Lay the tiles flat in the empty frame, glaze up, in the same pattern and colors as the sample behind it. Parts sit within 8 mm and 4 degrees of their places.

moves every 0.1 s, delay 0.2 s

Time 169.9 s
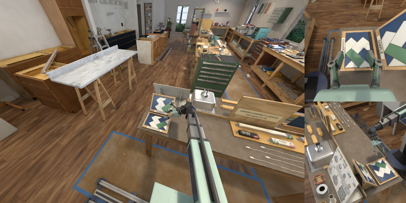C541 R529679404428564525533500595065e566640365

hold
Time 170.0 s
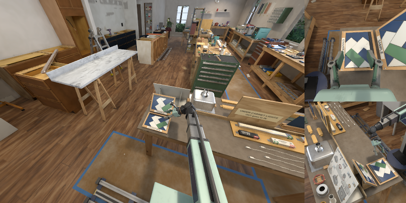C541 R529679404428564525533500595065e566640365

done
